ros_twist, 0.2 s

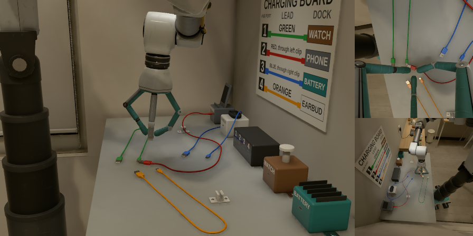R 289 -194 51, -7 10 -99, 59 -79 -12, 17, tips 0 -15 168, 13 7 167, -13 7 168. Base. Camera -8 -1017 362, 40 88 -27, 91 -41 0

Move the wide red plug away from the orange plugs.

twist: {linear: {x: -0.006, y: -0.010, z: -0.058}, angular: {x: 0.02, y: 0.00, z: 0.12}}
gripper: {position: 0.017}
thumb: {thumb_x: 0.000, thumb_y: 0.000, thumb_z: 0.000}
index: {index_x: 0.000, index_y: 0.000, index_z: 0.000}
middle: {middle_x: 0.000, middle_y: 0.000, middle_z: 0.000}
cmd_vel: {linear: {x: 0.000, y: 0.000}, angular: {z: 0.00}}
